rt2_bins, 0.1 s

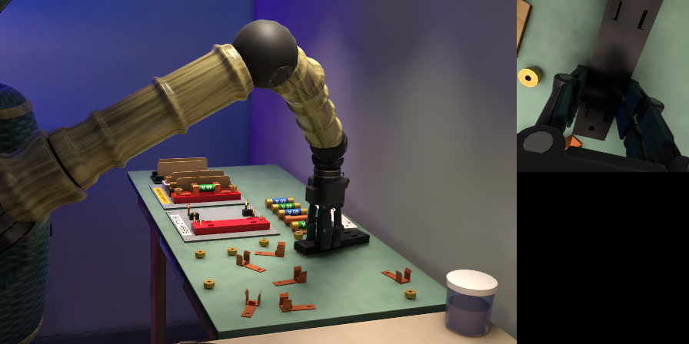R 834 -15 32, 0 -1 -100, 12 -99 1, 46. Base. Camera -19 -1398 621, 42 87 -26, 90 -43 3

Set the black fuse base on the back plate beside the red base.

0 122 137 141 127 128 126 164 128 128 128
